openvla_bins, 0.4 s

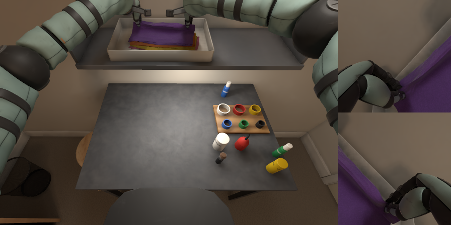R 72 -341 596, 2 30 95, 5 -95 30, 0, tips 13 34 104, 18 43 105, 2 41 104. L -119 -346 599, 1 30 95, -4 95 -30, 0, tips 15 -34 104, 18 -44 106, 6 -45 105. Base. Head 0 52. Camera 690, 0 -57 -82

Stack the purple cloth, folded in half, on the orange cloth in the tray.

128 128 128 128 128 128 76 125 93 140 129 157 137 128 148 132 128 128 128 128 128 128 82 125 162 140 130 100 136 127 108 133 128 128 128 128 128
